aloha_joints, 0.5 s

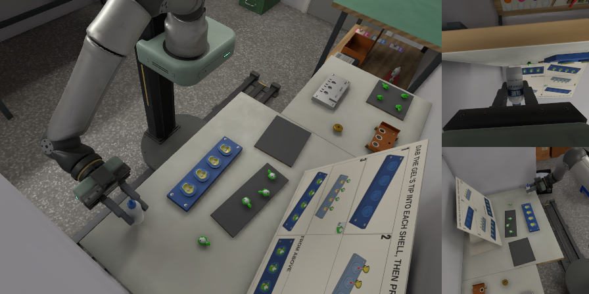R joints 60 56 -26 93 105 87 37, 367 -549 61, 97 0 -26, 0 100 -1, 29. Torso joints 463. Base. Camera 601 -662 636, -28 52 -81, 80 59 10
[1.052, 0.978, -0.455, 1.623, 1.833, 1.517, 0.654, 0.27, 0.463, 0.000, 0.000, 0.000]

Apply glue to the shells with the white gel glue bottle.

[1.063, 1.012, -0.439, 1.617, 1.848, 1.515, 0.633, 0.24, 0.463, 0.000, 0.000, 0.000]
